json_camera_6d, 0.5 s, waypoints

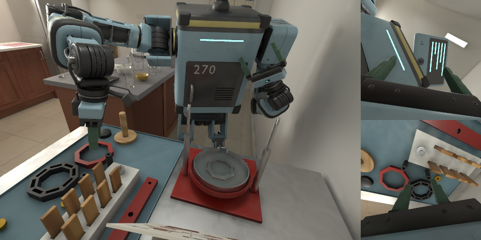R -231 52 479, -19 87 45, 26 49 -83, 46. L 277 -243 642, -57 -77 -29, 65 -20 -73, 110. Base. Camera 1337, 3 -86 -50
{"right": {"position": [-0.231, 0.052, 0.479], "rotation": [0.946, 0.043, 0.320, 0.260, 0.488, -0.833], "gripper": 0.046}, "left": {"position": [0.277, -0.243, 0.642], "rotation": [-0.508, 0.602, -0.615, 0.649, -0.202, -0.734], "gripper": 0.110}, "base": [0.000, 0.000, 0.000]}

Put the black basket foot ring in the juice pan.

{"right": {"position": [-0.361, 0.112, 0.502], "rotation": [0.880, -0.035, 0.474, 0.434, 0.463, -0.772], "gripper": 0.046}, "left": {"position": [0.277, -0.242, 0.642], "rotation": [-0.509, 0.602, -0.615, 0.649, -0.202, -0.734], "gripper": 0.110}, "base": [0.000, 0.000, 0.000]}
